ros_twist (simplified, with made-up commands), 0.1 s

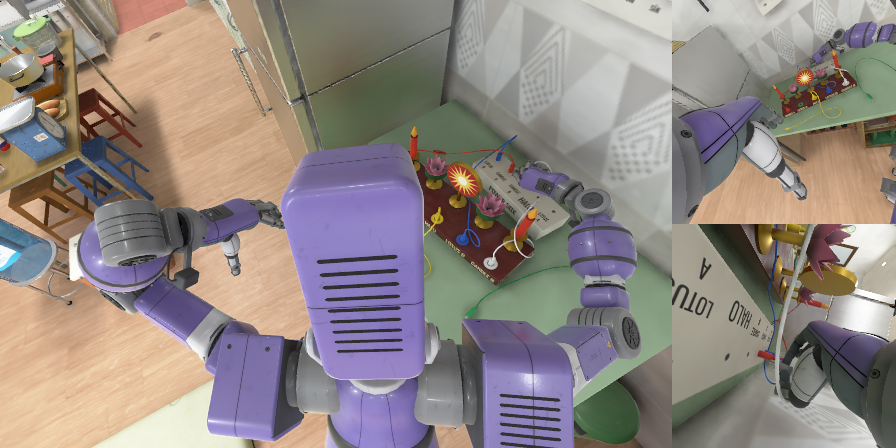R 669 -414 118, 91 -16 -38, 18 98 1, 2, tips 17 34 106, 19 57 109, 7 45 63, -10 43 55. L 267 217 429, 0 0 -100, -82 57 0, 96, tips 15 12 123, 21 -106 124, 4 -106 125, -13 -107 122. Base. Camera 28 -32 924, 49 19 -85, 8 -98 -17

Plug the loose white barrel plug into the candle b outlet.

right_twist: {linear: {x: 0.000, y: -0.002, z: -0.050}, angular: {x: -0.11, y: 0.01, z: 0.00}}
right_gripper: {position: 0.000}
right_thumb: {thumb_x: 0.000, thumb_y: 0.000, thumb_z: 0.000}
right_index: {index_x: 0.000, index_y: 0.000, index_z: 0.000}
right_middle: {middle_x: 0.000, middle_y: 0.000, middle_z: 0.000}
right_ring: {ring_x: 0.000, ring_y: 0.000, ring_z: 0.000}
left_twist: {linear: {x: 0.000, y: 0.000, z: 0.000}, angular: {x: 0.00, y: 0.00, z: 0.00}}
left_gripper: {position: 0.096}
left_thumb: {thumb_x: 0.000, thumb_y: 0.000, thumb_z: 0.000}
left_index: {index_x: 0.000, index_y: 0.000, index_z: 0.000}
left_middle: {middle_x: 0.000, middle_y: 0.000, middle_z: 0.000}
left_ring: {ring_x: 0.000, ring_y: 0.000, ring_z: 0.000}
cmd_vel: {linear: {x: 0.000, y: 0.000}, angular: {z: 0.00}}
